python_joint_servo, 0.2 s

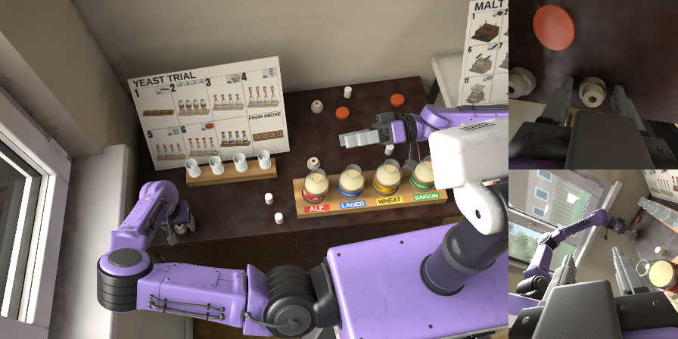R joints 86 51 75 116 29 -33 -61, 431 35 274, 0 100 0, 57 0 -82, 56. L joints 139 72 1 97 -63 -57 20, 410 509 14, 0 0 -100, -9 -100 0, 58. Torso joints 747. Base. Camera -92 247 1193, 47 2 -88, -17 -98 -11
right.servo_j([1.510, 0.896, 1.301, 2.017, 0.501, -0.570, -1.056])
right.gripper.move(0.056)
left.servo_j([2.431, 1.256, 0.025, 1.691, -1.100, -0.994, 0.342])
left.gripper.move(0.058)
torso.move(0.747)
base.move(0.000, 0.000, 0.000)

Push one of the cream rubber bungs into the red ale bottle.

left.servo_j([2.429, 1.256, 0.026, 1.690, -1.102, -0.990, 0.341])
